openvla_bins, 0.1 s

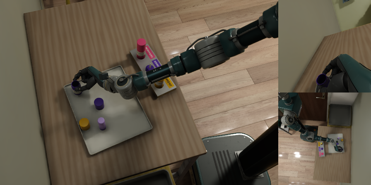R -244 -34 1153, -85 41 33, -25 -86 44, 17, tips 15 24 124, 15 69 126, 6 44 74, -10 40 66, -21 39 60. Camera 1896, 2 -46 -89

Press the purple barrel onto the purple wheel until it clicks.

128 128 128 128 128 128 2 128 129 127 128 128 128 128 128 127 128 128 127 129 127 127
